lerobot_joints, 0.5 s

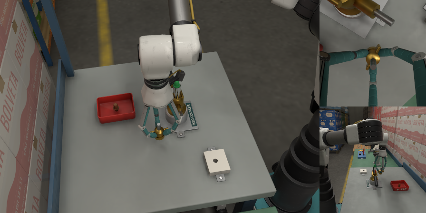R joints 110 35 -107 120 98 -77 -8, 514 -68 64, 0 0 -100, 0 100 0, 20, tips 0 -16 198, 14 8 198, -15 9 198. Torso joints 311. Camera 596 476 814, -10 -64 -76, -98 20 -3
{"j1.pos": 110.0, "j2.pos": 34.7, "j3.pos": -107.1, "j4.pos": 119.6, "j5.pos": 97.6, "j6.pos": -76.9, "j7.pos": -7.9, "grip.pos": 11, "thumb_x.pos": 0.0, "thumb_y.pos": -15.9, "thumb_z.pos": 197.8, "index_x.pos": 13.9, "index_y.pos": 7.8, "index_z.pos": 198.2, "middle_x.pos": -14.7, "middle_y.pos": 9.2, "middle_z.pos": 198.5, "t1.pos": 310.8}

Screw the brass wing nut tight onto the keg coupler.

{"j1.pos": 122.0, "j2.pos": 42.8, "j3.pos": -99.3, "j4.pos": 124.3, "j5.pos": 112.3, "j6.pos": -87.1, "j7.pos": -10.8, "grip.pos": 3, "thumb_x.pos": 0.0, "thumb_y.pos": 1.7, "thumb_z.pos": 192.1, "index_x.pos": -9.0, "index_y.pos": -4.2, "index_z.pos": 188.4, "middle_x.pos": 9.3, "middle_y.pos": -6.9, "middle_z.pos": 187.7, "t1.pos": 308.4}
